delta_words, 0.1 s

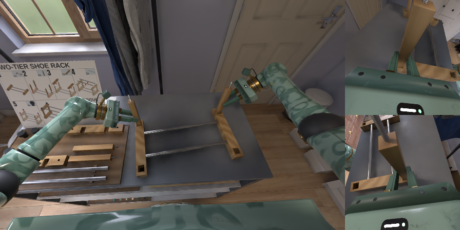R 244 485 431, -76 64 -13, -18 -1 98, 21. L -167 502 356, 86 49 15, 18 -1 -98, 21. Base. Camera 595, 0 81 59, 100 0 0

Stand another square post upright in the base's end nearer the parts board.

R down 2 tipaway 0 close 21 L left 1 down 2 tipaway 0 close 21 B500500500
